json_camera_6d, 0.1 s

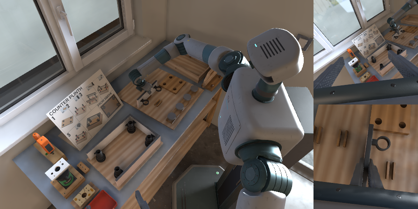R -58 -88 1528, 25 29 92, 81 46 -36, 12. L -118 279 618, -41 -38 83, 91 -14 38, 128. Base. Camera 1205, 0 -62 -78
{"right": {"position": [-0.058, -0.088, 1.528], "rotation": [0.527, -0.841, 0.121, 0.813, 0.457, -0.361], "gripper": 0.012}, "left": {"position": [-0.118, 0.279, 0.618], "rotation": [0.028, -0.912, -0.410, 0.912, -0.144, 0.383], "gripper": 0.128}, "base": [0.000, 0.000, 0.000]}

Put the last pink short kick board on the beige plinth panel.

{"right": {"position": [-0.059, -0.104, 1.508], "rotation": [0.530, -0.839, 0.120, 0.811, 0.461, -0.359], "gripper": 0.000}, "left": {"position": [-0.118, 0.279, 0.618], "rotation": [0.029, -0.912, -0.410, 0.912, -0.143, 0.384], "gripper": 0.128}, "base": [0.000, 0.000, 0.000]}
